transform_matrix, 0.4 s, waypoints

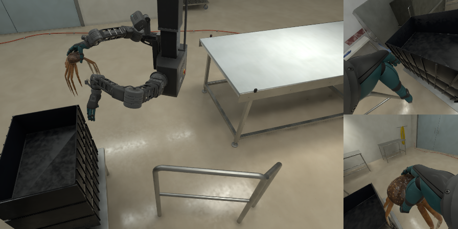R 609 235 1358, 26 59 -77, 91 -41 0, 96, tips -8 5 121, 26 112 120, 1 127 118, -15 115 118. L 397 475 1131, 10 -4 -99, 6 -100 4, 96, tips 15 12 123, 21 -106 124, 4 -106 125, -13 -107 122. Base. Camera -363 1348 2171, 18 -68 -71, -97 -26 0
right matrix: 0.319 0.910 0.264 0.609 0.697 -0.414 0.586 0.235 0.642 -0.003 -0.766 1.358; gripper: 0.096; thumb: -0.008 0.005 0.121; index: 0.026 0.112 0.120; middle: 0.001 0.127 0.118; ring: -0.015 0.115 0.118
left matrix: 0.993 0.060 0.097 0.397 0.064 -0.997 -0.037 0.475 0.095 0.043 -0.995 1.131; gripper: 0.096; thumb: 0.015 0.012 0.123; index: 0.021 -0.106 0.124; middle: 0.004 -0.106 0.125; ring: -0.013 -0.107 0.122
base: 0.000 0.000 0.000

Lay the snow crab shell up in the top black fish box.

right matrix: 0.318 0.910 0.266 0.609 0.698 -0.414 0.583 0.235 0.641 0.001 -0.767 1.360; gripper: 0.084; thumb: -0.003 0.043 0.119; index: 0.021 0.103 0.122; middle: 0.004 0.110 0.124; ring: -0.012 0.102 0.123
left matrix: 0.994 0.061 0.095 0.397 0.065 -0.997 -0.035 0.476 0.093 0.041 -0.995 1.131
base: 0.098 0.054 0.241
